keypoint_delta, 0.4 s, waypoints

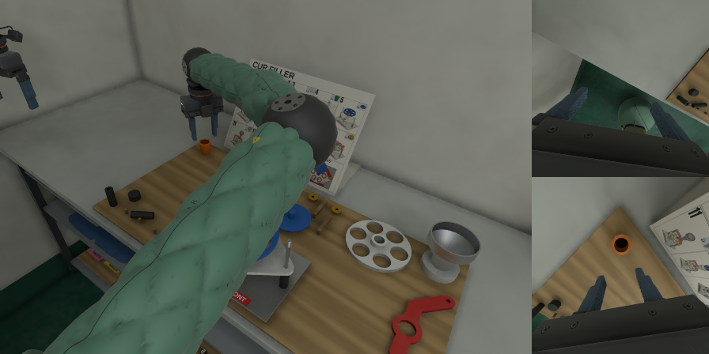R -162 539 878, 0 100 -2, 89 1 45, 52. L -625 409 800, 0 100 0, 94 0 -33, 110. Base. Camera 647, 3 62 78, 100 -4 0

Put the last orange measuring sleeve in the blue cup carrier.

R491538543501501504501499504 L500500499 B500500500
